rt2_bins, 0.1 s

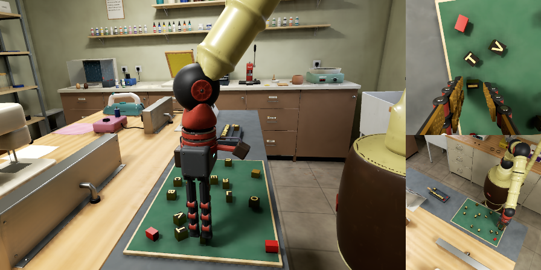R 459 368 58, -1 0 -100, 23 -97 0, 36. Base. Camera 246 771 400, 43 -84 -32, -89 -45 -4

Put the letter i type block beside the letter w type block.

0 128 128 125 128 128 128 221 128 128 128
